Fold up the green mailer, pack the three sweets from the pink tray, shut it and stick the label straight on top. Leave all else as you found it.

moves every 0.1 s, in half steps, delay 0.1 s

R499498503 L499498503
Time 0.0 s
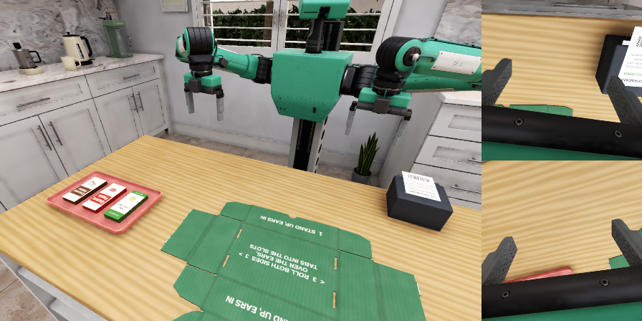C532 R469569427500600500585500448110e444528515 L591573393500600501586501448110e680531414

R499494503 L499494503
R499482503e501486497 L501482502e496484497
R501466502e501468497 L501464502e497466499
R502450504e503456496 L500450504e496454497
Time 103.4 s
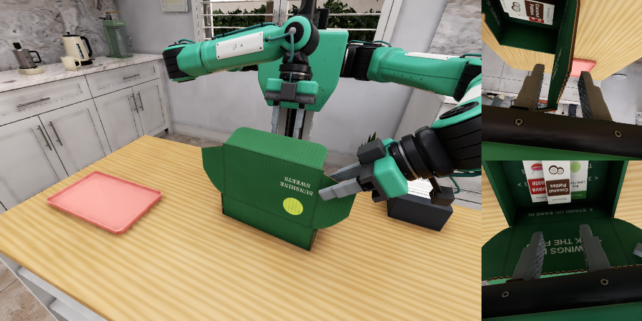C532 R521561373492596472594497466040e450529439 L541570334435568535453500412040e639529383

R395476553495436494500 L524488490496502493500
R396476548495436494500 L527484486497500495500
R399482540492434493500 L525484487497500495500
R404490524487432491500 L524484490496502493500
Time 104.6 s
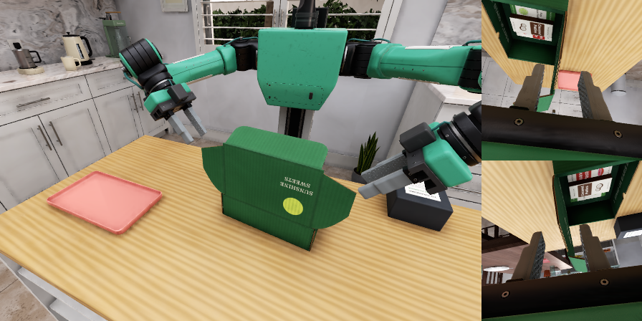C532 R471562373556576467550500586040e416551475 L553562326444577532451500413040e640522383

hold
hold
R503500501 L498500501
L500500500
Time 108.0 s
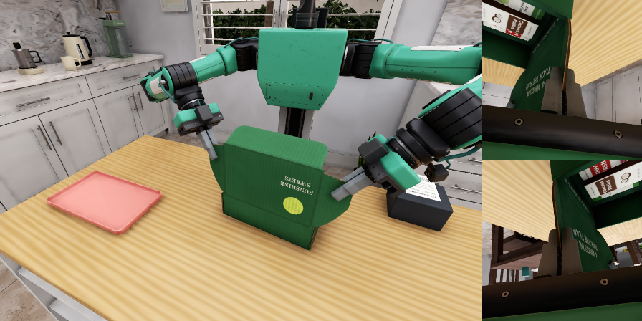C532 R483574370538576448580501560002e417557475 L546574334436577506490500400002e652523387

R516500510500566500500 L502498521500434500500e522430522
R515500508498562501500 L501500520498440501500e498414519
R515500508498556501500 L500500518498444501500e480410517
R515500508496550502500 L500500518496450502500e472428512
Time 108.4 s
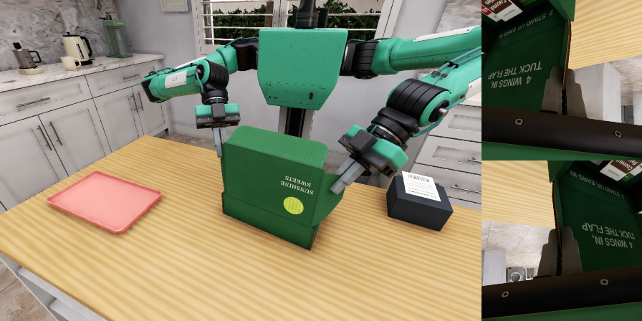C532 R487574372510575435599502517002e418556473 L546574338439576475536499407003e659509392

R515502508496546500500 L498502519496454502500e480474501
R515502508492548502500 L497504521496452504500e495522489
R520504508488552504500 L498506523491448509500e498546483
R521506510482552505500 L498508523488448513500e492552479
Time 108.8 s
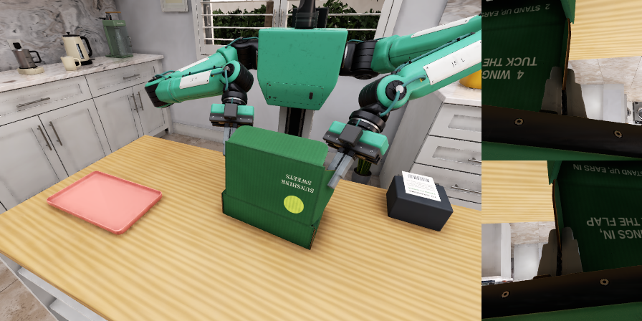C532 R490575373485571431598502481002e425558465 L545575342450572453567497425003e656502393

R522510513478550505500 L497512526484450517500e479550477
R522514516472542507500 L501516529480456522500
R522518520467530510500 L504520529474468524500
R520522526463518515500e526528489 L508524529470482524500
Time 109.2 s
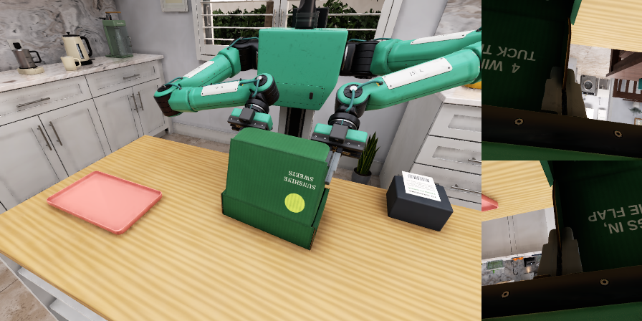C532 R495578376456553428585499448002e437565454 L545577348461554425589500454003e654516389

R518526527461508520500e515526499 L513528529465492524500
R516530528462502522500e509524504 L514532527463498523500
R513530525463498523500e507522505 L513534525463502521500
R511528521466498522500e506518504 L511532521466504517500
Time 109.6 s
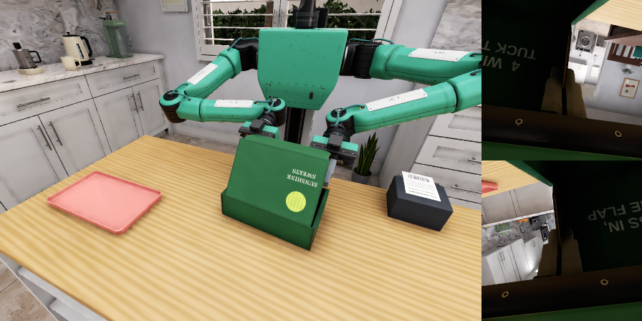C532 R498584381448524418584496446002e439569455 L548583353457524413590504456002e655533388

R507524514473498518500 L506526517471502514500
R505516509481500512500 L504520512482500509500
R503508505 L502510508491500505500
hold
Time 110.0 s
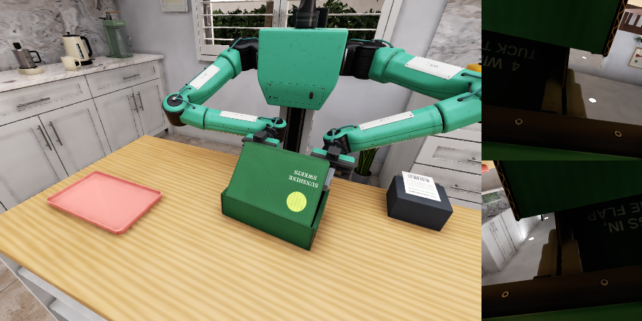C532 R500588383447506415585496447002e441572455 L549587355455507411589504455002e655542388

hold
R501498502501500502520
hold
hold
hold
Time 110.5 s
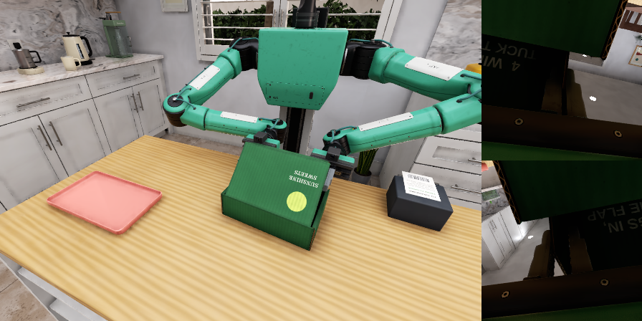C532 R500588383447506415585496447023e441572455 L549587356455507411589504455002e655542388

R500498504
R516496532
R535494565502498499508e516554519
R508488574527488509500e478554554 Le495494498
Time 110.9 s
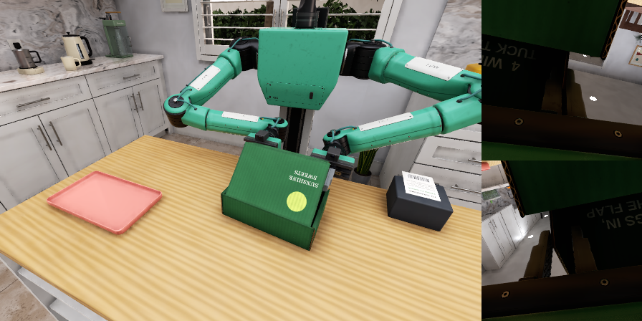C532 R504587389448507415585497448022e442577456 L549587356455507411589504455002e655542388

R455482561556474523538e422494576
R436466541573466530500e399426558
R452454529578464530500
R484442513580464525500e461410498
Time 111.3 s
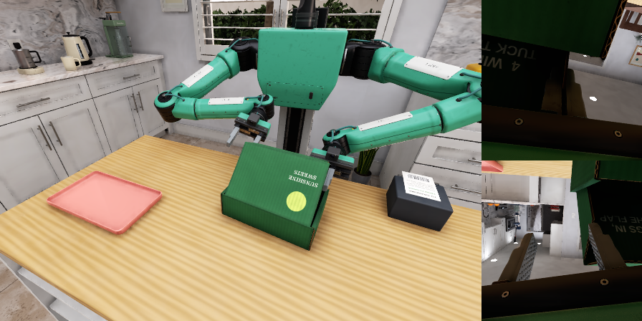C532 R494581399462539416591533474060e426567467 L549587356455507411589504455002e655541388

R504434500581466522500
R522432491581464519500e514396444
R530436485580462516523e519360441
R549454473573458508500e528350445
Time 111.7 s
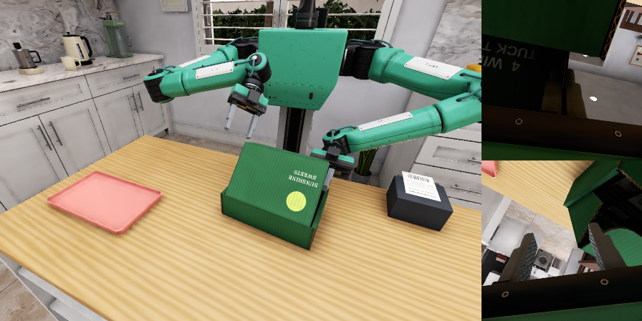C532 R497568397473577442585547523067e427544458 L549587356455507411589503455002e655541388

R566476458566454498500e546396445 Le500500500
R578494447561450492500
R585504441556448487500
R581506443552450487500
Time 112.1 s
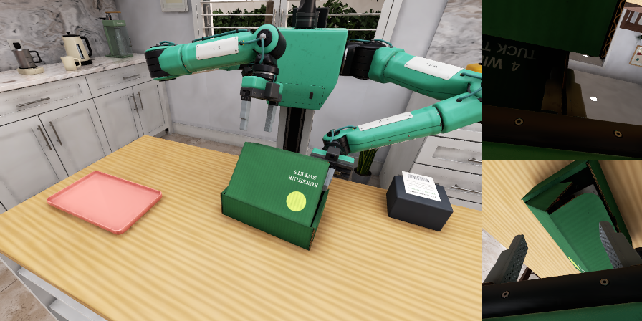C532 R511565388489595472573527563083e436531449 L549587356455507411589503455002e655541388

R575512449547454487485e592500438 Le500502500
R553522464535466489500e569500459
R528534479520480495500e540512477
R507546492e516524492
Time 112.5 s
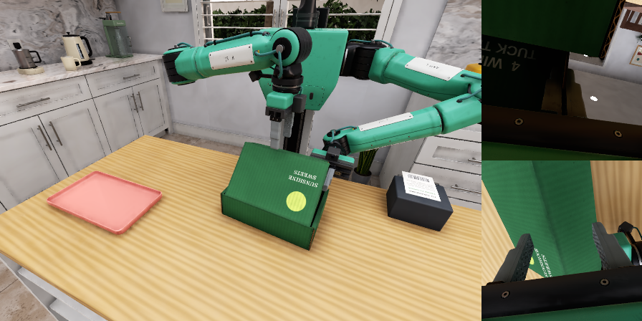C532 R524568378501600501552499586068e453531437 L549587356454506411589503454002e655542388

R502552499500498500500e504528498 L499500503502500499520
R499540503
hold
hold
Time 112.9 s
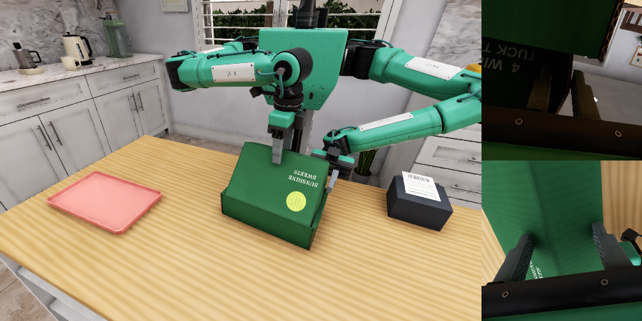C532 R525577377501600502550498587068e455535436 L549588356454507411589503454022e655541388

hold
L514496529
L535492565500500500508e522506512
R499500503 L567490553503508487500e572472531
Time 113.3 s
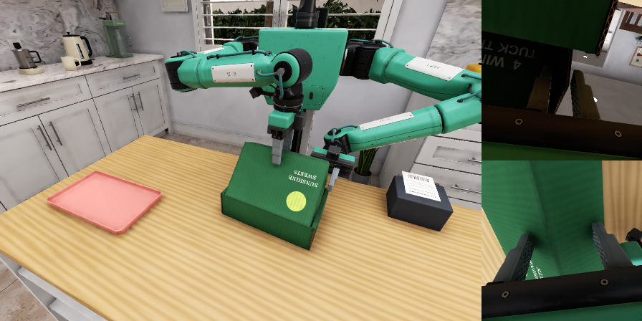C532 R525577377501600502550498587068e455535436 L552587359454507411589503454022e656542388

L595486506504518469500e624436563
L581488483503518471500e613444564
L538494492
L504498498500502496500
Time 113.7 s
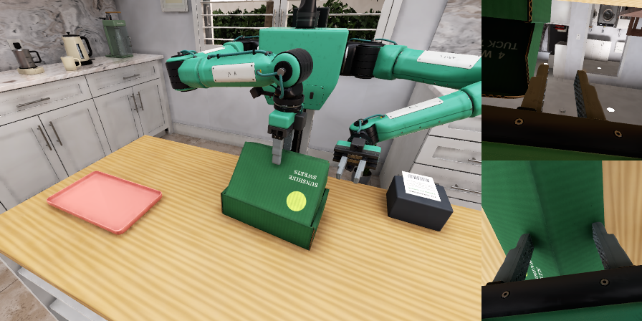C532 R525577377501600502550498587068e455535436 L568585362447517417583491446030e677532400

L496500500
hold
hold
hold
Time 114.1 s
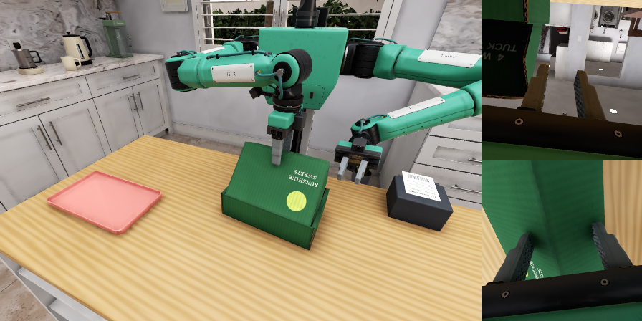C532 R525577377501600502550498587068e455535436 L567585362448518417583490446030e677532399

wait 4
L496498502
hold
hold
hold
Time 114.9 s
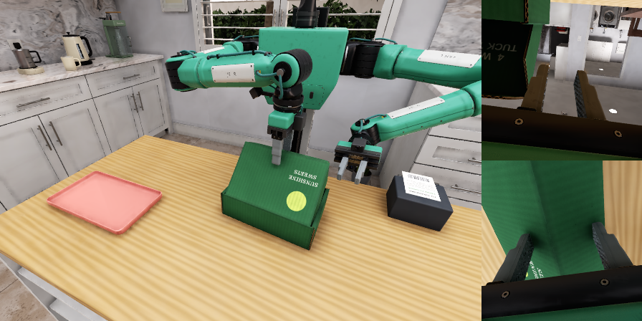C532 R525577377501600502550498587069e455535436 L567585362448518417583490446030e677532399

R499508507484500508492e501502497 L535480485522494495510e545484536
R499516512469500518483e486496507 L570462469545488491500e582460568
R500520513460500523500 L588452474552488487500e586446582
R498516505458500523500 L584460484544496480500e567448576
